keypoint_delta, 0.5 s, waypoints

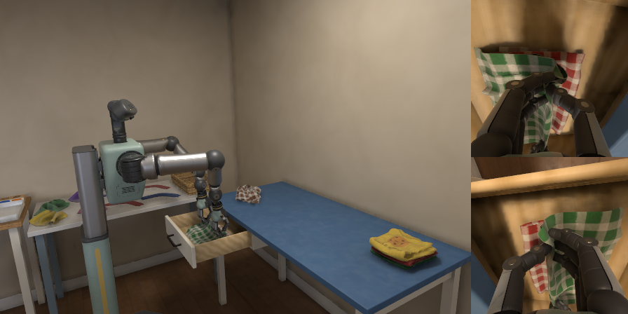R -113 775 1630, 10 99 7, -88 12 -45, 0, tips 0 -4 141, 23 7 144, 0 14 146, -23 7 145. L -214 773 1819, 12 99 3, 87 -11 48, 1, tips 0 3 142, 23 -1 143, 0 -16 147, -23 -7 145. Base. Camera 1559, -1 21 98, 100 5 0

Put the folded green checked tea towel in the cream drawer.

R526533510500500501508500506t500514492i500495498m500487495r500493497 L524534515500500502508500506t500484491i500503498m500516493r500509496 B500500500
